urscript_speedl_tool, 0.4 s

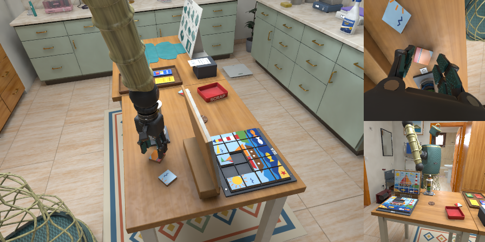R -132 598 583, -1 100 0, -91 -1 40, 55. Base. Camera 653, -4 63 77, 100 6 0

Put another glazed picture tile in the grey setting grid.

speedl(in_tool([0.002, -0.001, 0.024, 0.02, 0.01, -0.02]), a=5)
rq_move(129)
set_base([0.000, 0.000, 0.000])
